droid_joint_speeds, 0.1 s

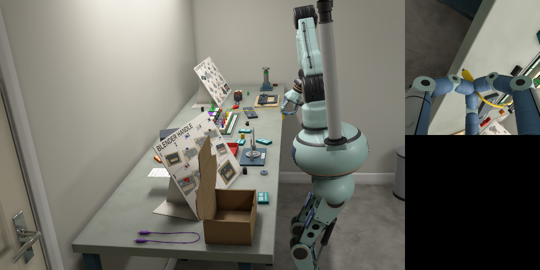R joints 85 34 126 66 41 -144, 144 -388 913, 51 3 -86, 86 -2 51, 2, tips 0 -7 130, 9 4 132, -9 4 132. Torso joints 306. Base. Camera 72 1833 1629, 22 -91 -34, -97 -21 -9

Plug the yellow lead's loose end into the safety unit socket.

[-0.03, -0.04, -0.01, -0.03, 0.01, 0.08, 1.00, 0.000, 0.000, 0.000, 0.000, 0.000, 0.000, 0.000, 0.000, 0.000, 0.000, 0.000, 0.000, 0.00]
